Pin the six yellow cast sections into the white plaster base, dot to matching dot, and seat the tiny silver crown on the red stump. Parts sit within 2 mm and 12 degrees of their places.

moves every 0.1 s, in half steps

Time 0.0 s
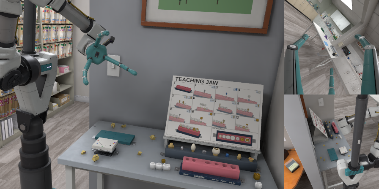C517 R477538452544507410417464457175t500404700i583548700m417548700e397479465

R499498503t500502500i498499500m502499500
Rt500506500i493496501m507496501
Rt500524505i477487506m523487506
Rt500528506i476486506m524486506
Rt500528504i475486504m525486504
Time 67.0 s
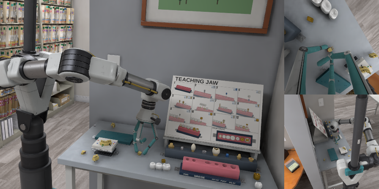C517 R506643501487599489401487494040t500478700i466480646m485509700e448541457

hold
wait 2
Rt500503501m503498501
hold
Rt500504501m504497500
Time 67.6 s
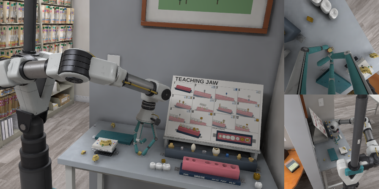C517 R506644501488599489401487495036t500481701i466480646m488508701e449542457

Rt500505500m505497499
Rt500506499
Rt500507499m504498499
Rt500507498m505496499
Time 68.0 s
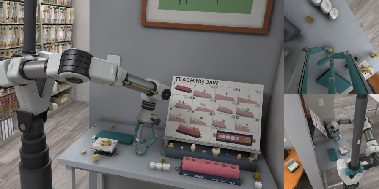C517 R506644501488599489401487495031t500486701i466480646m491508700e449542457

Rt500508498m504494499
Rt500508497m504491498
hold
Rt500508498
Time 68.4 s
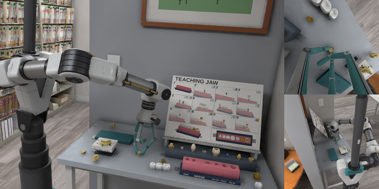C517 R506644501488599489401487495030t500488700i466480646m490508701e449542457

Rt500507498
hold
hold
R499492503
R499484503
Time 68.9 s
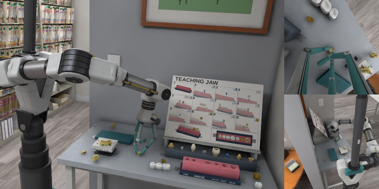C517 R506643501487599489401487495030t500488700i466480646m490508701e449542457

R499466503
R499450503
R499440503499508498500
R496440500499520498500
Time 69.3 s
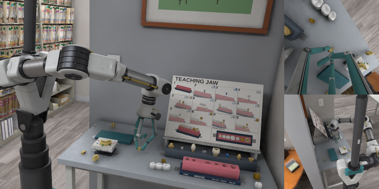C517 R506637501488599490401487496030t500488700i466480646m490508701e447538457

R492456497500542496500
R488474492499560494500
R484492490500574491500
R484502490500582491500
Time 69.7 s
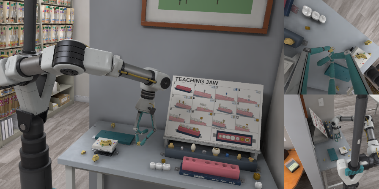C517 R505631500489599493404491526030t500488700i466480646m490508701e444534453

R483506488501586493500
R482506490502586495500e478484475
R482508490503588497500
R482508490503588497500
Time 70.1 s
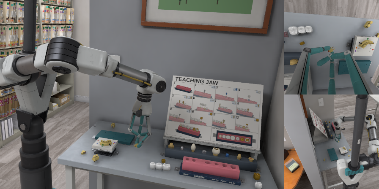C517 R502633499491600499428494570030t500488700i466480646m490508701e440532449

R482510489504588498500e476510461
R483508488504588498500e475514459
R482508489504588500500e476516461
R484506490505588502500
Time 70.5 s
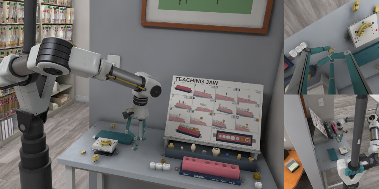C517 R500635497493600506473492596030t500488700i466480646m490508701e436532442

R482508490506588504500e476522461
R482510490506586504500e474520461
R482510489507586506500
R484508490507584506500
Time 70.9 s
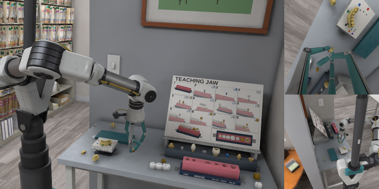C517 R497637495496599512524489596030t500488700i466480646m490508701e432534436

R485512491505572506500
R489516494505558506500
R493518499504536505500
R496516500503520501500
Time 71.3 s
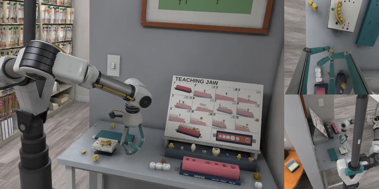C517 R495639494498599517558488581030t500488700i466480646m490508701e429535433

hold
hold
hold
hold
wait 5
